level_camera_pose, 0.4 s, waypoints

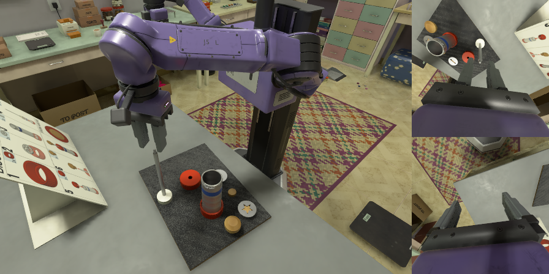R -170 301 857, 0 100 0, 52 0 -85, 94. L -120 340 372, 0 100 0, -95 0 32, 32. Base. Camera 561, -1 66 75, 100 1 0
R457575464500600500552500415094 L470585343500600500405500532032 B500500500

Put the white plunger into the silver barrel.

L470597343500600500405500532032
